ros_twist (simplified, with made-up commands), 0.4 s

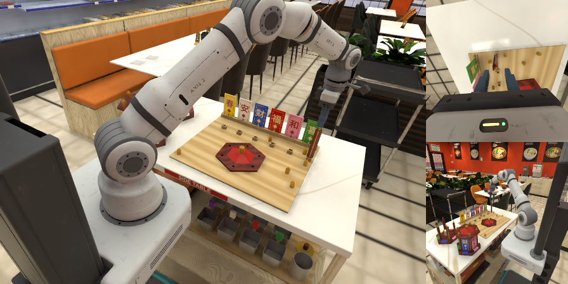R 620 -354 1088, 0 -1 -100, -100 6 0, 34. Base. Camera -255 -366 1528, 73 36 -58, 48 -88 6

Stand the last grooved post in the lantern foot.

twist: {linear: {x: 0.004, y: 0.001, z: -0.025}, angular: {x: 0.00, y: 0.00, z: 0.00}}
gripper: {position: 0.034}
cmd_vel: {linear: {x: 0.000, y: 0.000}, angular: {z: 0.000}}
